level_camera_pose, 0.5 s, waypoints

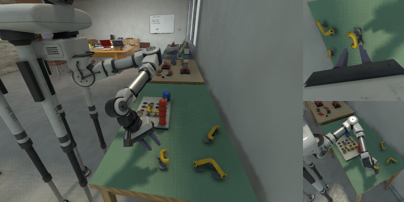R -7 428 413, 53 85 4, -84 53 -7, 34. Base. Camera 538, -2 47 88, 100 3 0
R498607353553585504416553493034 B500500500

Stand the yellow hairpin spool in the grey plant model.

R506614354500600499401500490034
